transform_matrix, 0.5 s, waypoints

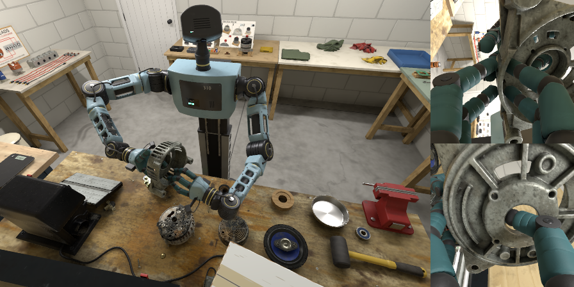R 529 -19 340, 25 97 6, -1 -6 100, 44, tips 19 -65 131, 19 -4 124, -19 93 114, -19 -66 131. L 518 12 289, -27 -96 12, 2 12 99, 4, tips 19 7 131, 19 -13 131, -19 -12 132, -19 10 131. Base. Camera 919 277 885, -70 -19 -69, -24 97 -3
right matrix: -0.968 -0.013 0.251 0.529 0.252 -0.062 0.966 -0.019 0.003 0.998 0.063 0.340; gripper: 0.044; thumb: 0.019 -0.065 0.131; index: 0.019 -0.004 0.124; middle: -0.019 0.093 0.114; ring: -0.019 -0.066 0.131
left matrix: 0.964 0.019 -0.266 0.518 -0.266 0.117 -0.957 0.012 0.013 0.993 0.118 0.289; gripper: 0.004; thumb: 0.019 0.007 0.131; index: 0.019 -0.013 0.131; middle: -0.019 -0.012 0.132; ring: -0.019 0.010 0.131
base: 0.000 0.000 0.000

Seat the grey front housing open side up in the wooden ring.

right matrix: -0.967 -0.015 0.254 0.529 0.254 -0.064 0.965 -0.018 0.002 0.998 0.066 0.341; gripper: 0.029; thumb: 0.019 -0.052 0.135; index: 0.019 -0.013 0.118
left matrix: 0.964 0.018 -0.266 0.518 -0.266 0.117 -0.957 0.012 0.013 0.993 0.118 0.289; gripper: 0.000; thumb: 0.019 -0.010 0.121; index: 0.019 0.017 0.115; middle: -0.019 0.019 0.114; ring: -0.019 -0.020 0.113
